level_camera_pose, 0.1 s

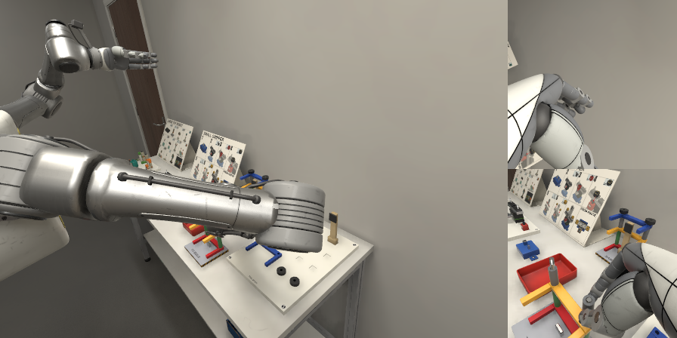R -182 536 761, -46 87 17, 31 -2 95, 2, tips 16 38 134, 17 63 135, 7 49 68, -11 47 60. L -354 -10 952, 99 11 11, 12 -12 -99, 104, tips 9 10 133, 25 -112 135, 7 -113 135, -11 -113 131. Base. Camera 684, -4 42 91, 100 9 0
R455634440454587517531498595002t500500500i500500500m500500500r500500500 L412498488599511511512488401104t500500500i500500500m500500500r500500500 B500500500

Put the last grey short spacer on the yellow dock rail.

R454639440454587517531498595000t501519494i503481492m500499500r500499500
